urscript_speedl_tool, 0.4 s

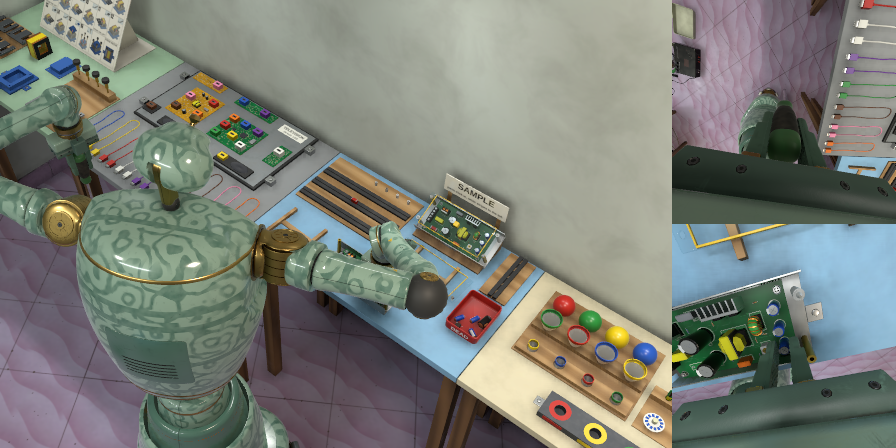R 154 1562 1162, 0 100 0, 75 0 -66, 15. L -617 1345 1383, 1 100 0, 76 -1 65, 29. Base. Camera 1602, 2 75 67, 100 -2 0

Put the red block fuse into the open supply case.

speedl(in_tool([0.009, -0.013, -0.063, 0.00, 0.00, 0.00]), a=5) # right
rq_move(219) # right
speedl(in_tool([0.000, 0.000, 0.000, 0.00, 0.00, 0.00]), a=5) # left
rq_move(211) # left
set_base([0.000, 0.000, 0.000])
